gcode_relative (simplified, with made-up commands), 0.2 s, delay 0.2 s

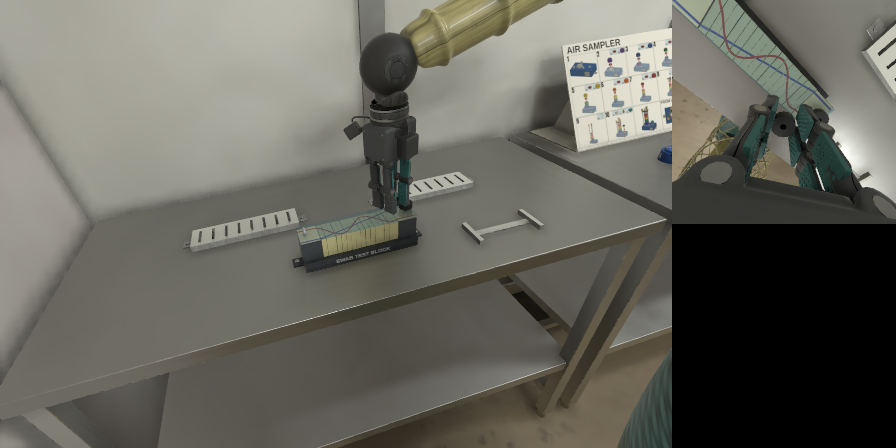R 606 138 125, -1 -1 -100, 45 -89 1, 25. Base. Camera 95 359 457, 80 -17 -57, -27 -96 -10

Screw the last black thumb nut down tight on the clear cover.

G91 G1 X6.2 Y36.7 Z0.1 A0.2 B-0.1 C14.7 S0.3
